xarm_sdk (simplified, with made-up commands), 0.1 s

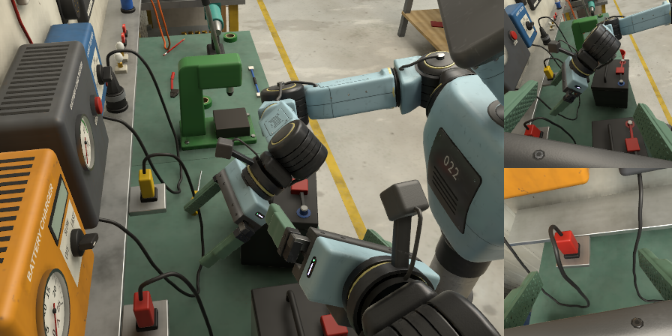R 541 23 353, 77 14 -62, 15 -99 -3, 110. L 404 204 546, 6 -91 -42, -92 11 -38, 110. Camera 533 503 920, -12 -73 -67, -99 16 0
right.set_servo_cartesian([540.6, 22.9, 353.0, -176.9, -51.6, 6.4])
right.set_gripper_position(850)
left.set_servo_cartesian([404.3, 204.1, 545.6, -137.6, -55.5, -134.0])
left.set_gripper_position(850)

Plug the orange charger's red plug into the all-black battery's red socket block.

right.set_servo_cartesian([555.9, 68.9, 337.2, -178.1, -50.4, 2.4])
left.set_servo_cartesian([404.1, 204.2, 545.7, -137.5, -55.5, -134.1])
